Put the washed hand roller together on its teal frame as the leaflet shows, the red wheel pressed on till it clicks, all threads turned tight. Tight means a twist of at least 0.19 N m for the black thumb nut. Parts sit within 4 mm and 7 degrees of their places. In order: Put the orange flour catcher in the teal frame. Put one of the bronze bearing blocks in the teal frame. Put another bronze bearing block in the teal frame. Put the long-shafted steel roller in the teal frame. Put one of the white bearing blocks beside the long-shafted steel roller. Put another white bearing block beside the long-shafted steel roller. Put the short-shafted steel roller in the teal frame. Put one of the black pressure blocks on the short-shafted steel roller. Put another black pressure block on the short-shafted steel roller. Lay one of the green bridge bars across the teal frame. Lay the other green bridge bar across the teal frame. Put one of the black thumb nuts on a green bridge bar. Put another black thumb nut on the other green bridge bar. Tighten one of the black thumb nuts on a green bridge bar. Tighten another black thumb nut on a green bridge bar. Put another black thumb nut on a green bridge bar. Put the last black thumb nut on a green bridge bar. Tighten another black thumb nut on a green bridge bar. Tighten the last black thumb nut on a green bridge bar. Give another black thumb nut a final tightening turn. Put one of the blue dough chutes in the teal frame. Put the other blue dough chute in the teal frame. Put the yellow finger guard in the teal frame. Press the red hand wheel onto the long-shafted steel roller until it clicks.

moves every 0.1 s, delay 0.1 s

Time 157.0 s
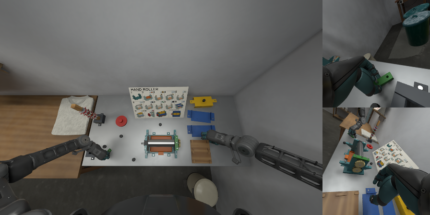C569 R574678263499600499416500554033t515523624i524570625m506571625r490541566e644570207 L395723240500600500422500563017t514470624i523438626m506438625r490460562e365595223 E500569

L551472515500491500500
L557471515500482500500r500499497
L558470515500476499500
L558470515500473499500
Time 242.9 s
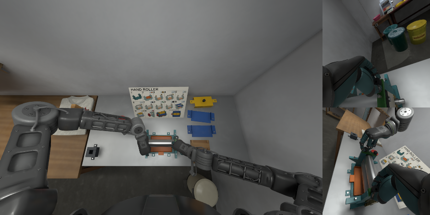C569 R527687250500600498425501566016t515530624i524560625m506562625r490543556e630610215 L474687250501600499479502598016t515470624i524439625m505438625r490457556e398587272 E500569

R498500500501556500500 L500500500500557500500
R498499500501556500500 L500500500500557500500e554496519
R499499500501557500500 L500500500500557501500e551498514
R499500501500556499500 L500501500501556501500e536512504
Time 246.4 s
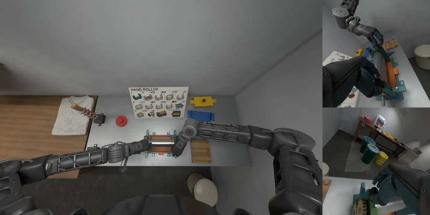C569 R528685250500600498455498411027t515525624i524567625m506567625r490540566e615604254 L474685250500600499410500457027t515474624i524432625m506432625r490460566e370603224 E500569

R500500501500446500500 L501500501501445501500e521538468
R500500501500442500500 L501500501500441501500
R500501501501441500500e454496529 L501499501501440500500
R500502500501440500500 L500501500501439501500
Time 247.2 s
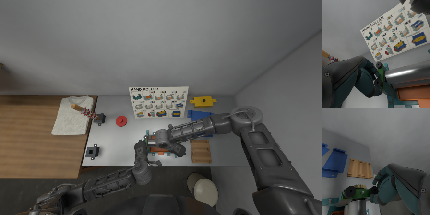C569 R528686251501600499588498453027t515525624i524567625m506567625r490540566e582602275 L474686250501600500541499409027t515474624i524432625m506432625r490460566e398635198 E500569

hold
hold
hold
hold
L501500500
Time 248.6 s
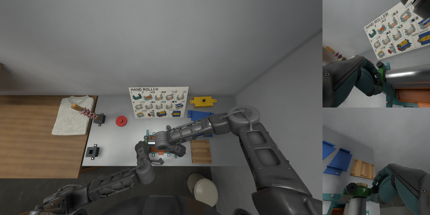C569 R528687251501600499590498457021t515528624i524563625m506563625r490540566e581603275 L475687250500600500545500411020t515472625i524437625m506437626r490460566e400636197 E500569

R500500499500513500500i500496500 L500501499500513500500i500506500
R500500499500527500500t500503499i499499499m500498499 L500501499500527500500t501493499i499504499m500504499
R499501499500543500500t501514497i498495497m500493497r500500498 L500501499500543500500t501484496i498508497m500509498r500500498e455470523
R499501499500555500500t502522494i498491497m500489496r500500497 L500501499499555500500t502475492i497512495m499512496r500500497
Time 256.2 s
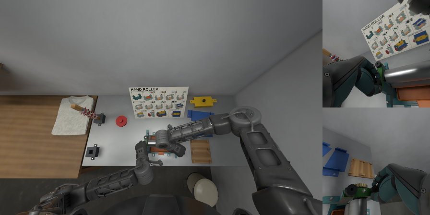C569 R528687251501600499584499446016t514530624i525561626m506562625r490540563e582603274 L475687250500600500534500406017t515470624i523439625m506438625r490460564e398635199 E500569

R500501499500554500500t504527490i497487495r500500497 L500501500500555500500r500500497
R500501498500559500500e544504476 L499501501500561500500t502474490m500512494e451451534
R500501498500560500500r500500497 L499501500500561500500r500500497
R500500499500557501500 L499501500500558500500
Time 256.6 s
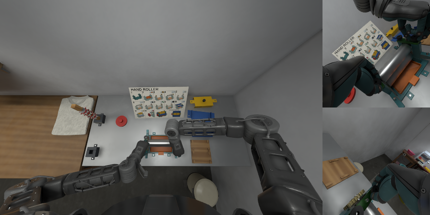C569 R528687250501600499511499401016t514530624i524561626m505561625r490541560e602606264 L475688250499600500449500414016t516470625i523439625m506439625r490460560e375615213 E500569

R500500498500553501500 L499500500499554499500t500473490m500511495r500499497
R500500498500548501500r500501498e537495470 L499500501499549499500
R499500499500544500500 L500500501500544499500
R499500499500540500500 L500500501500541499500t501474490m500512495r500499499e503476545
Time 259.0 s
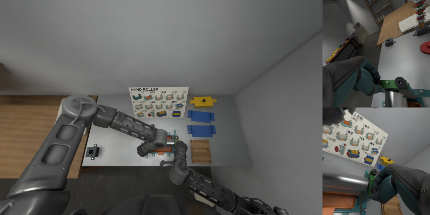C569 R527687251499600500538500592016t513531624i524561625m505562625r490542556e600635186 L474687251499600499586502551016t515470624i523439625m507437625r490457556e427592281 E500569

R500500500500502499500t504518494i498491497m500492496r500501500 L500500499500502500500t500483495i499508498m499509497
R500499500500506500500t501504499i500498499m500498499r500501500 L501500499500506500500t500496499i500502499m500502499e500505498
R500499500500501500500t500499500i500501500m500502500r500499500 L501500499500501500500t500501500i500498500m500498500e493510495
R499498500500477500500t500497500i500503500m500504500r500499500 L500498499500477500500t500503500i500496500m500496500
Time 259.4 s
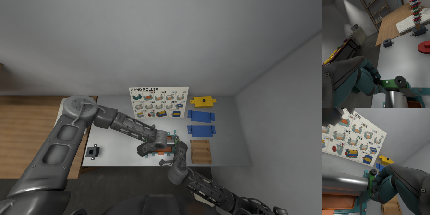C569 R527687251499600500542500591018t513529624i524562626m505563625r490543556e598636186 L474687251499600499588502547018t515471625i524438626m507437626r490457556e427593281 E500569

R499496500500453500500t500495500i500506500m500505500r500499501e555473529 L500497500501453500500t499505500i499494500m500495500r500500501
R500495500500442500500t501495500i500506500m501504500r500499505e564462539 L500496501500442500500r500501505
R501496499500440500500t501498500i500504500m501502500r500499505e558456543 L500496501500440500500t500501500m500498500r500503506
R500497498499440500500t502500500r500499506e548455545 L499497500500440500500r500502507
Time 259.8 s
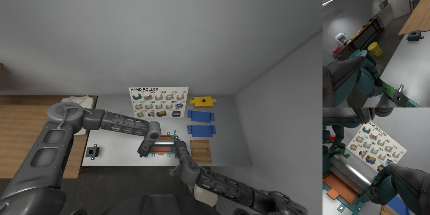C569 R526685251500600500479500598029t513524624i524568626m506568626r490541559e615627195 L475686251499600499542501591028t515476625i523432626m507432626r490458559e413597276 E500569

R500499498499442500500t501501500r500499505 L499499500500443499500i501500500m500501500r500501505
R500499500500447501500t501501500 L499500500500448499500r500500504
R501500500500453501500r500500502 L500500499500453500500e462497472
R501500500499456501500i500499500r500500501 L500500500500456500500
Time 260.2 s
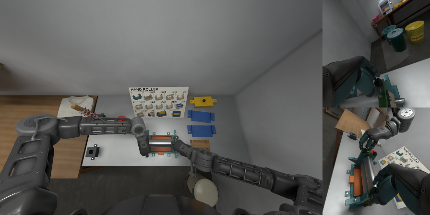C569 R527685250500600500415500553028t515525624i524568626m506568626r490540565e630610213 L474685251500600499464501593027t515475625i524432626m507432626r490460565e393597264 E500569

R501500501499457501500 L500500500500458499500
R500500501499458501500 L499500500500459499500
R500500500499458500500 L500500499500460500500
R500500500500458500500 L500500499500460500500
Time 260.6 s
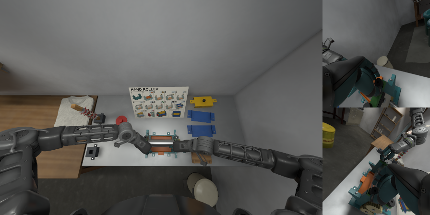C569 R527685250500600499401500488028t515525624i524567626m506568626r490540566e630602233 L474685251500600499413500549027t515475625i524432626m507432626r490460566e378596249 E500569

R500500500500458500500 L500500499500459500500e480505464
R500500499499459500500 L500500499500459499500
R500500500499460500500 L500500499500461499500
R500500500500461500500 L500500500500462500500
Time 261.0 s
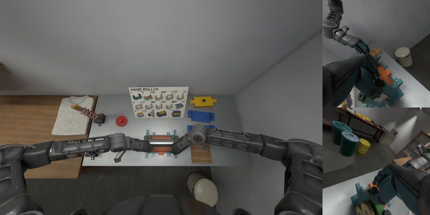C569 R527685250500600499420499440028t515525624i524567626m506568626r490540566e625602243 L475685250501600499400501501027t515475625i524432626m507432626r490460566e372598238 E500569

R501500500500460500500 L500500500500460500500
R500500500500458499500 L500501500501457500500
R500500501500456499500 L500501500501455501500
R500501501500451500500e461502532 L500500501500450501500
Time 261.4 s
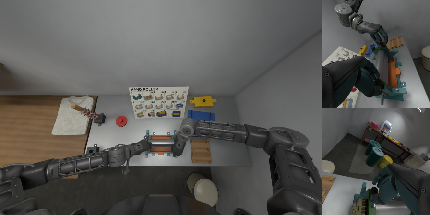C569 R528685250500600499467499406028t515525624i524567626m506568626r490540566e614605254 L474686250500600499416500446027t515475625i524432626m507432626r490460566e370605222 E500569

R501501501500445500500 L501500502501444500500
R500500501501441500500 L501500501501440500500e535546467
R499500500501440500500 L500500500501439501500
R500502501501440499500 L500502501500439501500
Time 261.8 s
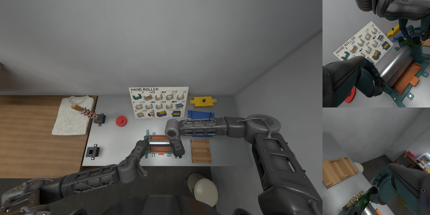C569 R528685250500600499554499416028t515525624i524567626m506568626r490540566e593605270 L475685251501600500491500400027t515475625i524432626m507432626r490460566e384625204 E500569

R500503501500443499500e459492520 L501504500500442501500e561542471
R499503500500462499500 L501503498500461501500
R499501501500485500500 L501501499500484501500
L499501500
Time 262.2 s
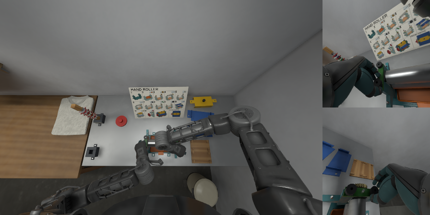C569 R528686251502600499590498457028t515525624i524567626m506568626r490540566e582603275 L475686250500600500545500411027t515475625i524432626m507432626r490460566e399635196 E500569

hold
Rt500505500i500495500m500495500 Lt500494500i500505500m500506500
R500501500i500494500 L501502500
R500503500t500505500i500494500m500494500 L500503500t500497500i500506500m500506500
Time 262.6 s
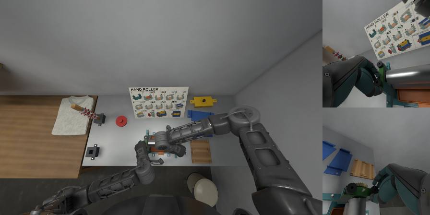C569 R528686251501600499590499457023t515528625i524565626m506566626r490540566e581603275 L475687250500600500545500411022t515473625i524435626m507435626r490460566e400636196 E500569

Rt500499500i500499500m500494500 Lt500500499i500506500m500501500
R500502499t500504499i499497499m500498499 L500502500i500506500m500501499
Rt501514496i498493498m500495497r500500499 Lt500492498i499502499m500504498
R499501500500501500500t502524492i498488496m500491495r500500497 L500501500500501500500t501482496i498505498m499508497r500500498
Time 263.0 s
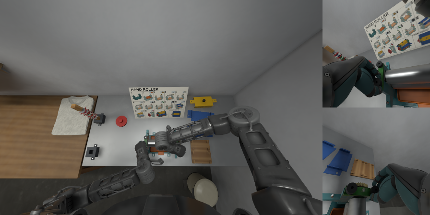C569 R528687251501600499590499457019t515529624i524562626m506562625r490540565e581603275 L475687251500600500545500411019t515473624i524440626m507438625r490460566e400636196 E500569

R500501500500512500500t503527490i498487495m500489495 L500501499500512500500t503474492i498509496m499512495r500500497
R500501499500526500500t503525491i498487495r500500497 L500501500500526500500t502476492i498510496
R500501499500542500500r500500497 L500501500500542500500t502475491i498512495m500513494r500500497
R500501499500554500500 L500501500500554500500t502474491r500500497e448461531
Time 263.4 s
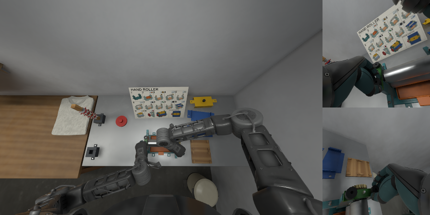C569 R528687251501600499577499436016t515530624i525561625m507562625r490540562e584605273 L475688250500600500522500402016t516470624i524440625m506438625r490460563e395633198 E500569

R500501499500560500500i497487496r500500497 L499501500500560500500
R500500499500561500500e546501473 L499501500500561500500i498511496r500500497
R500500498500558501500t504525491r500501497 L499501500500558500500
R500501498500554501500 L499501500499555499500
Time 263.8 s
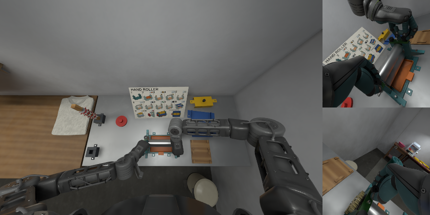C569 R528687250501600499503499400017t515530624i524561626m507562625r490540559e601607264 L475688250499600500442500418016t516471624i524440625m507439625r490460559e376616211 E500569

R500501498500549501500 L499500500499550499500t501473490r500499498
R500501499499544500500r500501499 L499500500500544499500
R500501498499540500500e528493473 L499501500500541499500e501477544
R500501498500539500500 L499501501500540500500r500499499
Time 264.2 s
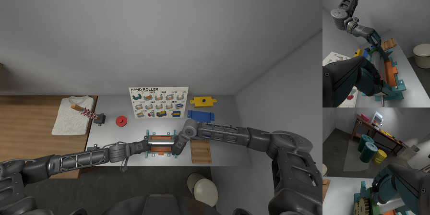C569 R527687250501600498439499421016t515530624i524561625m507562625r490542557e617606251 L475688250500600500404500473016t515470624i524440625m507438625r490459557e370604226 E500569

R500500498501539501500r499501499 L500501501500540500500
R499500498501539501500 L500501501500540500500
R499501498500539500500 L500500501500540500500
R499501499500540500500 L500501501500541500500
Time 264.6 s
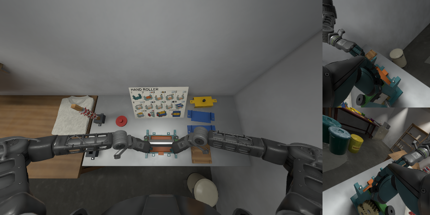C569 R527687250500600499406500466016t514530624i524561625m507562625r489543556e626603240 L474687250500600500404500529016t515470624i524440625m507438625r490458556e374596244 E500569

R499500499500541501500 L500501501499542500500
R499500499500541501500 L500500501499542500500
R499500499500540500500 L500501501500541500500
R498500499501541500500 L501501501500541500500
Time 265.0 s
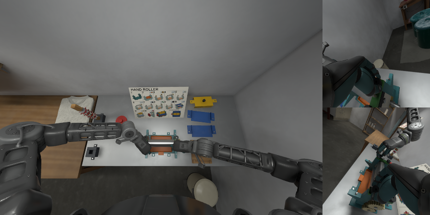C569 R527687250499600498403500524016t514530624i524561626m507562625r489543556e631604226 L474687250500600499436501577016t515470624i524439625m507438625r490458556e384595257 E500569

R498500499501544500500 L501501501500544500500
R498500499501550500500 L501501501500551500500e544501531
R498501500501556500500t506526490e473537454 L501501500500557500500
R498500500501560500500 L501501500500561500500
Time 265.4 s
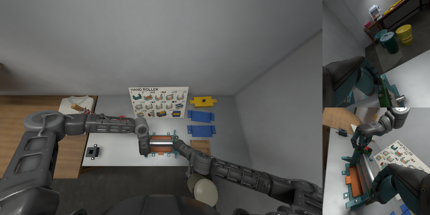C569 R527687250499600499438500579016t514530624i524561625m507562625r489543556e628613209 L474688250501600499498501600016t516470624i524439625m507438625r490458556e398597268 E500569

R499500501500562499500 L501500500500562501500e554496525
R499500501500562499500 L501500500500562501500
R499500500500555499500e437535466 L501501500500555501500
R499500500501533499500 L501500500500533500500
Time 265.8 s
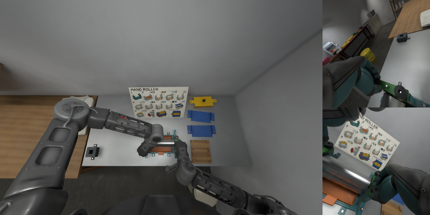C569 R527687250499600499520501598016t515530624i524561626m507562625r489543556e609630190 L474687251500600499575501566016t516470624i524439625m507438625r490458556e419595278 E500569

hold
R499500500500502499500
hold
hold
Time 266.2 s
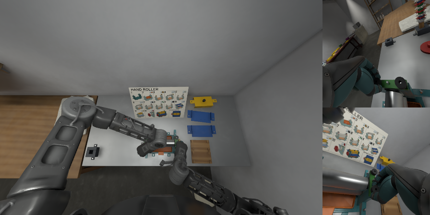C569 R527687250500600500539500592016t515530624i524561626m507562625r489543556e599635185 L474687251499600499586501551016t516470624i524439625m507438625r490458556e425594280 E500569

R499500501500505500500t503517495i498491497m499493497 L501500500500505500500t500483495i499508498m499509497
R499499501t501504499i500498499m500498499 L500500500500506500500t500496499i500502499m500502499
R499498500500483500500t500499500i500502500m500502500 L500499500500484500500t500502500i500499500m500499500
R499496500500457500500t501497500i500504500m501503500 L500497500500457500500t500503500i499497500m500497500e468504491
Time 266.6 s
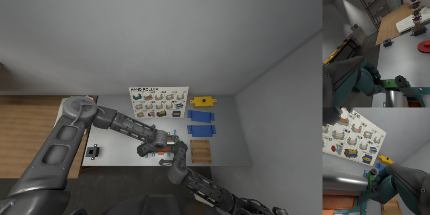C569 R527687251500600500541500591018t515529624i525562626m506563625r489543556e597636185 L474687251499600499587501549018t516471624i525438625m507437626r490458556e426594280 E500569

R499495500500442500500t500496500i500504500m501504500 L500496500500443500500t500504500i499496500m500496500
R499495500500440500500i500503500e561457544 L500495500500441500500
R500497499500440501500t500498500m500501500e551455548 L500497499500441500500t500502500i500498500
R501499499500441501500i500502500r500499504 L500499500500442500500i500498500r500501503
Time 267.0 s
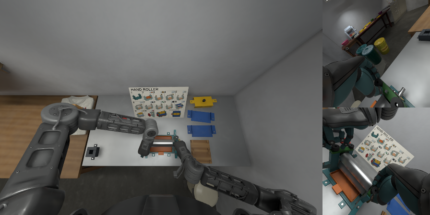C569 R526686250500600500453500588026t515526624i524567626m507567625r489543556e624619203 L475686250500600499515501599026t515475624i524434625m507432626r490458556e404596272 E500569

R501499499500446501500i499502500m499500500r500499505 L499500500500446500500t500499500m499500500r500501505e455499472
R501499500500452500500i499501500r501499505 L499500500500452500500r500501505
R501500501499455500500r501499505 L500500500500456499500r500501506
R501500501499457500500m500501500r500499505 L500500500500458499500
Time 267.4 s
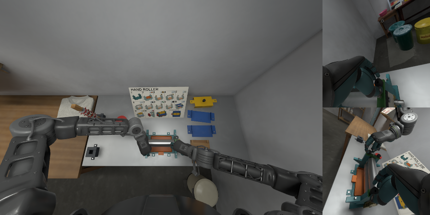C569 R527685250500600500409500542027t515525624i524568626m506567625r490541561e631608216 L475686251500600499452501588027t515474624i524433625m507432626r490459562e391596263 E500569

R500500501499458501500r500499504 L499500499500459500500r500500503e472495473
R500500500500459501500t500501500 L499500500500460500500
R500500501500459500500 L500500500500460499500r500500501e477501468
R500501500499459500500 L500500499500460499500
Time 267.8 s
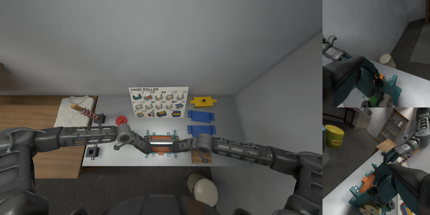C569 R527685250499600499401499484028t515526624i524568626m506568625r490540566e630602232 L474686251500600499411500546026t515474624i524433625m506432626r490459565e379594252 E500569

R500500500499460500500 L500500499500461500500e482510462
R500500500500461500500 L500500500500461500500
R500500500500461500500 L500501499500461500500
R500500500500460499500 L500500500500460500500
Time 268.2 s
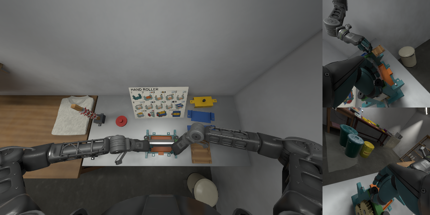C569 R527685250499600499426499433027t515526624i524568626m506568625r490540566e623603245 L475686250500600499400500491026t515474624i524433625m506432626r490460566e371598236 E500569

R500500500500458499500 L500500501501458500500
R500500500500457500500 L500500500501456500500
R500500501500452500500 L500501500501452501500
R500501501500446500500 L501501501500446501500e521537468
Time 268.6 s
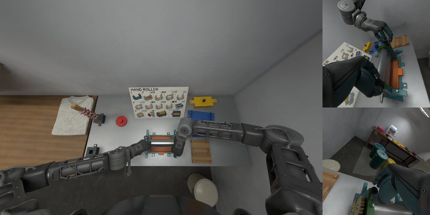C569 R528685250500600498478498402027t515526624i524568626m506568625r490540566e612606256 L475686250501600499423500436026t515474624i524433625m506432626r490460566e370606220 E500569

R500500501500442499500 L501500501501441500500
R500500501501441499500e454495530 L500500501501439500500
R500502500501440500500 L500502500500439501500e552549469
R500503501500440500500 L501504501500440501500
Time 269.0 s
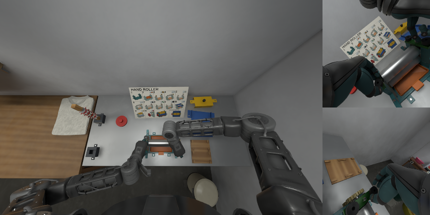C569 R528685250501600499558499418027t515526624i524568626m506568625r490540566e594606269 L475686250501600499495500400027t515474624i524433625m506432626r490460566e382623206 E500569

R499503501500456499500 L501503499500454501500
R499502500500479499500 L501502498500477501500
hold
hold
